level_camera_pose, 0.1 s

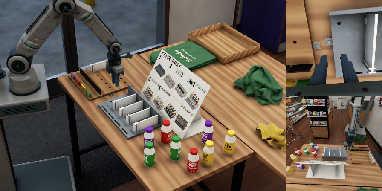R -152 1336 2016, 1 100 0, 52 0 -85, 24. Base. Camera 1438, 0 58 82, 100 0 0
R462834754501600500552500415024 B500500500

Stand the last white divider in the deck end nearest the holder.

R457834767500600500552500415024
